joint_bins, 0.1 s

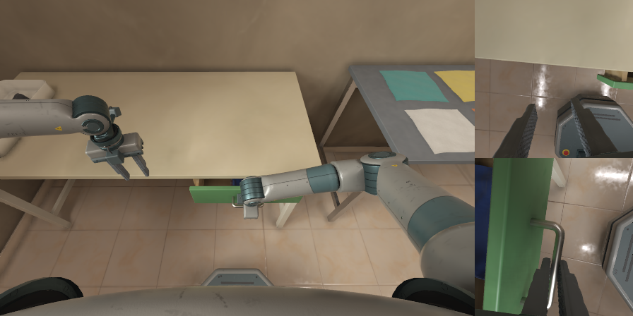R joints 53 22 -103 107 -144 78 6, 446 -41 699, 21 1 -98, -98 -1 -21, 12. L joints 91 61 -114 123 -103 71 -102, 472 334 912, 0 0 -100, 24 -97 0, 51. Torso joints 785. Base. Head 0 55. Camera 125 2 1500, 57 0 -82, 0 -100 0

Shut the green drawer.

129 128 128 126 129 127 127 0 128 128 128 128 128 128 128 102 128 128 128 128 128 128
